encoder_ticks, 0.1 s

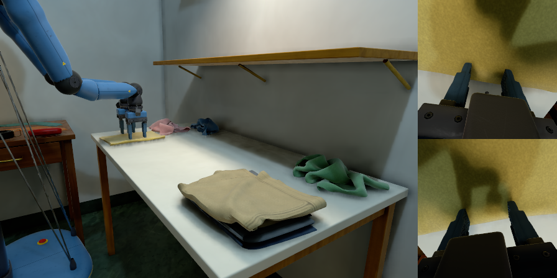R joints -14 17 70 0 -87 -67, 526 -101 31, 0 0 -100, 99 -14 0, 62. L joints -21 24 60 0 -84 -77, 539 38 30, -1 0 -100, -99 14 1, 49. Torso joints 756. Base. Camera -58 -1331 350, 63 74 -25, 76 -65 0
1885,2247,2844,2049,1055,1280,62,1808,2320,2731,2048,1089,1174,49,756,0,0,2048

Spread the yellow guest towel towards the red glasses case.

1884,2247,2835,2049,1063,1281,68,1808,2322,2720,2048,1099,1174,63,756,0,0,2048
